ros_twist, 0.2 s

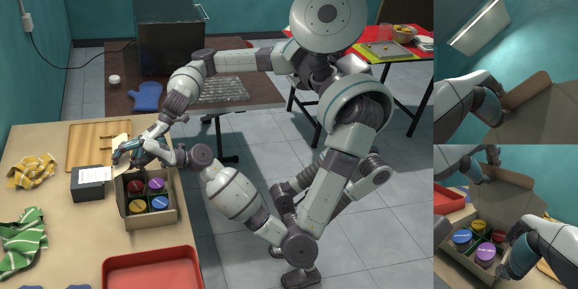R 750 19 93, 0 31 -95, 98 20 6, 60, tips 21 18 154, 30 99 155, 6 98 154. L 857 168 250, 91 9 -40, -40 -1 -92, 16, tips 22 -41 153, 30 -77 154, 6 -78 154. Base. Camera 802 1108 1047, -21 -76 -62, -97 22 5

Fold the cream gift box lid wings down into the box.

right_twist: {linear: {x: -0.001, y: 0.001, z: 0.017}, angular: {x: 0.00, y: 0.00, z: 0.00}}
right_gripper: {position: 0.061}
right_thumb: {thumb_x: 0.000, thumb_y: 0.000, thumb_z: 0.000}
right_index: {index_x: 0.000, index_y: 0.000, index_z: 0.000}
right_middle: {middle_x: 0.000, middle_y: 0.000, middle_z: 0.000}
left_twist: {linear: {x: -0.104, y: 0.040, z: 0.074}, angular: {x: -0.01, y: 0.26, z: 0.00}}
left_gripper: {position: 0.028}
left_thumb: {thumb_x: 0.000, thumb_y: 0.005, thumb_z: 0.000}
left_index: {index_x: 0.000, index_y: 0.001, index_z: 0.003}
left_middle: {middle_x: 0.000, middle_y: 0.007, middle_z: 0.003}
cmd_vel: {linear: {x: 0.000, y: 0.000}, angular: {z: 0.00}}
